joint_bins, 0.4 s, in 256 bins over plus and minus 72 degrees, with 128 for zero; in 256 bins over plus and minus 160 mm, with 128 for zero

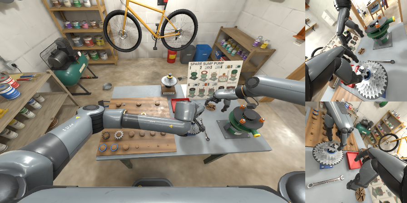R joints 58 100 -77 112 123 -36 -46, 504 -358 208, 0 -1 -100, 61 80 -1, 50, tips 16 1 124, 28 91 125, 6 44 75, -13 40 66. L joints 58 15 -81 100 18 -60 60, 449 -233 184, 11 -11 -99, -67 73 -16, 26, tips 15 -18 123, 26 -77 125, 6 -45 64, -14 -43 57. Torso joints 796. Base. Head 0 50. Camera 127 -1 705, 64 0 -77, 0 -100 0

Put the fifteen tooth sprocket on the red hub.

128 128 128 128 128 128 128 132 128 128 128 128 128 128 128 128 128 128 128 128 126 127 127 126 126 130 128 30 128 128 128 128 128 128 128 128 128 128 128 128 128 128 128 128 128 128
